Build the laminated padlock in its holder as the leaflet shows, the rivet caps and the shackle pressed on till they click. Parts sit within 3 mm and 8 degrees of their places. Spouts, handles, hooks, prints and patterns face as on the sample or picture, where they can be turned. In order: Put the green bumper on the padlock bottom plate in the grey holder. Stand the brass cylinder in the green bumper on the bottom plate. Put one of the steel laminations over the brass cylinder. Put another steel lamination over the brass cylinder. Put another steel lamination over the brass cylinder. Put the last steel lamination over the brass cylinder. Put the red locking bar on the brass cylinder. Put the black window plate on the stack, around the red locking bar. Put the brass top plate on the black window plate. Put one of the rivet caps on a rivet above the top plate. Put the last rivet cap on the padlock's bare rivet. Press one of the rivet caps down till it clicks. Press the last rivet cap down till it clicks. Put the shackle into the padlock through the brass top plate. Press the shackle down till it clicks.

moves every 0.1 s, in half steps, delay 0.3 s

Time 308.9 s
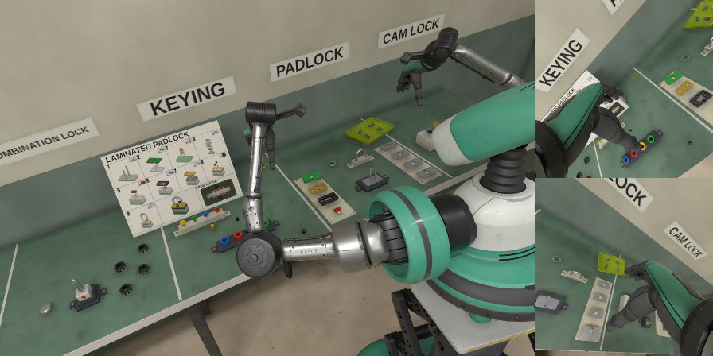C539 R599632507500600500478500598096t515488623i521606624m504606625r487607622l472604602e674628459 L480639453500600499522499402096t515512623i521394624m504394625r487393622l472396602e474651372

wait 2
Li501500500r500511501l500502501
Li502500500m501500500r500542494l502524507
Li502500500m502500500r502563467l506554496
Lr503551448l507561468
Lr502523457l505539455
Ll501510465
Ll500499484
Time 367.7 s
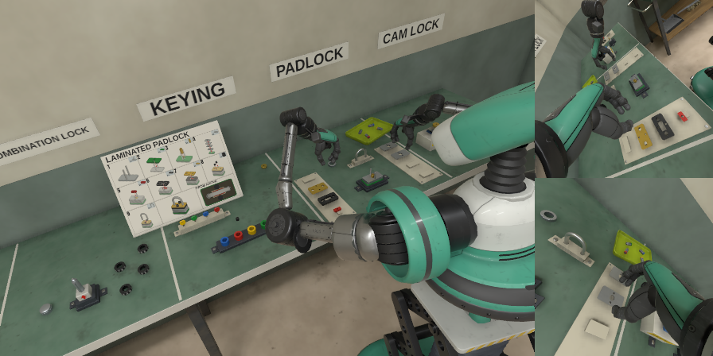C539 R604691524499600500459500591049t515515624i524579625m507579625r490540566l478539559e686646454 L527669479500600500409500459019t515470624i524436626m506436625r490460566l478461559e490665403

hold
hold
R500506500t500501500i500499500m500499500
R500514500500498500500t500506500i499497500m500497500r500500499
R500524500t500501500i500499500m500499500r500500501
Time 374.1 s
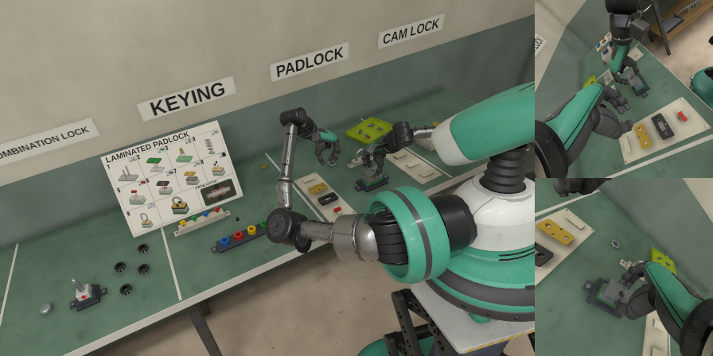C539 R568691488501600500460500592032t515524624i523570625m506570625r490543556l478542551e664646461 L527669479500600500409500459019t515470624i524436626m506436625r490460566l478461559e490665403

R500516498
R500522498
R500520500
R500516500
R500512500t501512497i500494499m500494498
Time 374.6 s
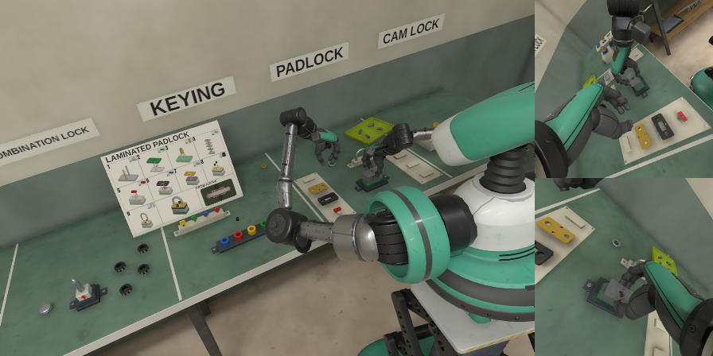C539 R569693488501600500460500592032t515524624i523570625m506570625r490543556l478542551e664647461 L527669479500600500409500459019t515470624i524436626m506436625r490460566l478461559e490665403

Rt500504500i500498500m500498500
Rt500499500i500501500m500501500
Rt500499500i500501500m500501500
Rt500499500i500502500m500502500
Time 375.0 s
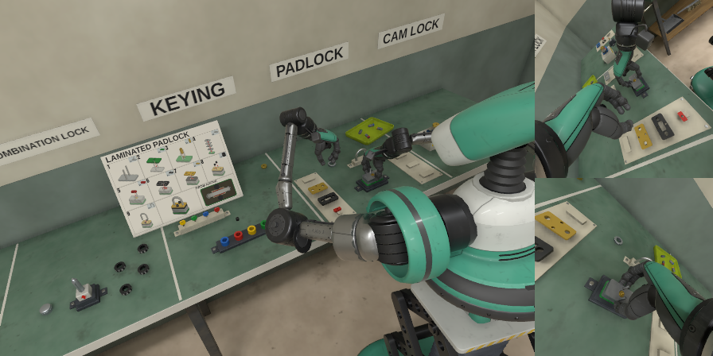C539 R568697488501600500460500592032t515524624i523570625m506570625r490543556l478542551e664649461 L527669479500600500409500459019t515470624i524436626m506436625r490460566l478461559e490665403

Rt500498500i500503500m500502500
Rt500496500i500504500m500504500
Ri500502500
Ri500501500r500499502l500499501
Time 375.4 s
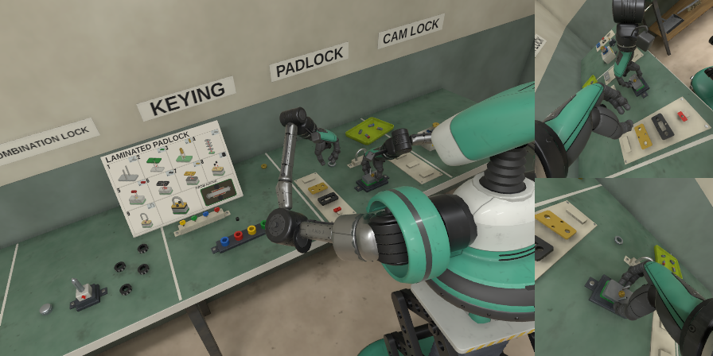C539 R568697488501600500460500592036t515522624i524572625m507572625r490543556l478542551e664649461 L527669479500600500409500459019t515470624i524436626m506436625r490460566l478461559e490665403

Ri500501500r500498506l501498505
Rr500499505l500498504
Rr500497504l501498506
Rr500498504
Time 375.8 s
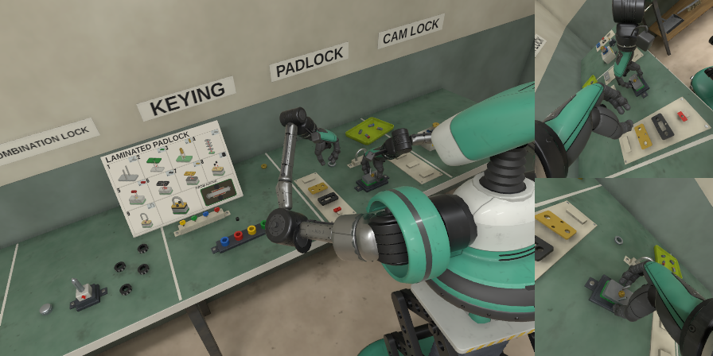C539 R568697488501600500460500592042t514518624i524575625m507576625r490543556l478542551e664649461 L527669479500600500409500459019t515470624i524436626m506436625r490460566l478461559e490665403

Rl501500504
Rl500500502
Rt501497500i500502500m500502500r500501501
R502490500i500503500m500503500r500501501
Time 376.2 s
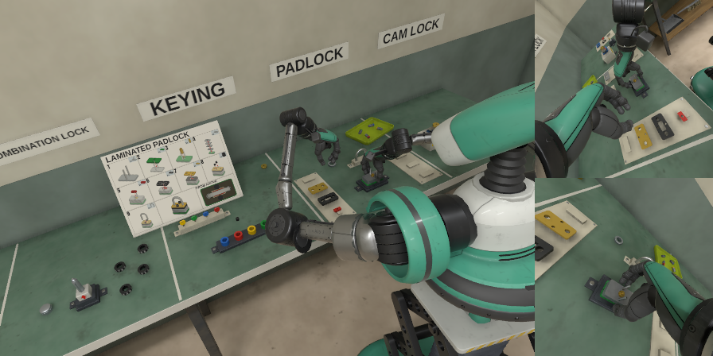C539 R568697488501600500460500592043t514518624i524576625m507576625r490539563l479539557e664649461 L527669479500600500409500459019t515470624i524436626m506436625r490460566l478461559e490665403

R502478500t500497500r500501501
R500456500
R501442504r500500501
R514438526e512468502
